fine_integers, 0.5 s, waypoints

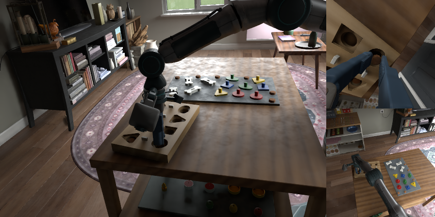R 726 287 51, -3 14 -99, -24 96 14, 22. Base. Camera 483 920 529, 29 -83 -47, -96 -28 -8
72628,28723,5139,3793,-30976,-2177,2242,0,0,0

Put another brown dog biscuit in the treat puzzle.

72771,28643,4713,3794,-30973,-2175,2047,6,8,1
